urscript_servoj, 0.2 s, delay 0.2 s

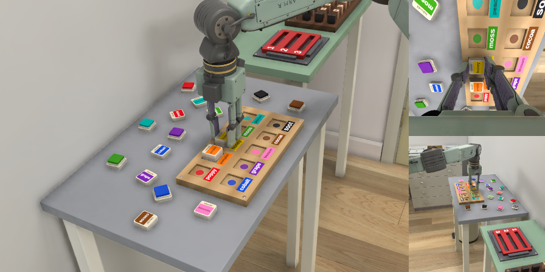R joints 75 109 -90 108 -72 84 144, 670 -157 42, 0 0 -100, -93 37 0, 32. Torso joints 578. Camera 540 672 624, 17 -80 -57, -99 -15 -8
servoj([1.3089, 1.9008, -1.5719, 1.8881, -1.2586, 1.4675, 2.5098])
rq_move(187)
set_torso([0.578])

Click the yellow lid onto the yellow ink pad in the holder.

servoj([1.3097, 1.9048, -1.5677, 1.8867, -1.2537, 1.4702, 2.5085])
rq_move(155)
